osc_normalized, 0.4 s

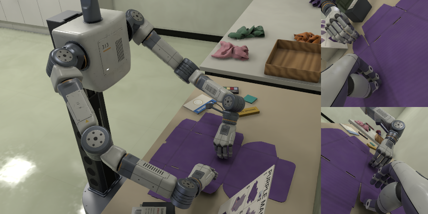R 608 -175 45, -1 43 -90, -3 90 43, 33, tips 16 19 125, 21 67 125, 4 67 125, -12 68 122, -28 69 109. L 605 22 16, 6 0 -100, 0 100 0, 0, tips 13 -45 123, 21 -47 124, 5 -49 124, -12 -51 122, -28 -53 109. Base. Camera 946 -924 964, -45 68 -57, 86 51 -7

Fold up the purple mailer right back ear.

[-0.007, 0.197, 0.239, 0.310, 0.010, -0.004, 0.63, -0.001, 0.039, -0.010, 0.000, 0.000, 0.000, 0.000, 0.000, 0.000, 0.000, 0.000, 0.000, 0.000, 0.000, 0.000, 0.000, 0.000, 0.000, 0.000, 0.000, 0.000, 1.00, -0.002, 0.011, 0.013, 0.000, -0.008, 0.005, 0.000, 0.000, 0.000, 0.000, 0.000, 0.000, 0.000, 0.000, 0.000, 0.000, 0.000, 0.000]
